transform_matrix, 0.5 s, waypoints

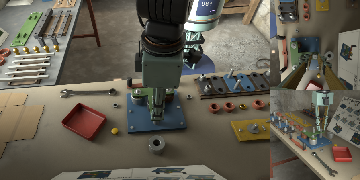R 861 -403 96, 0 0 -100, 99 -17 0, 28. Camera 1179 -469 562, -65 0 -76, 6 100 -5
matrix: 0.167 0.986 -0.001 0.861 0.986 -0.167 0.001 -0.403 0.001 -0.001 -1.000 0.096; gripper: 0.028

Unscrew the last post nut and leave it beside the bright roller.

matrix: 0.835 0.551 0.001 0.862 0.551 -0.835 0.001 -0.403 0.001 0.000 -1.000 0.096
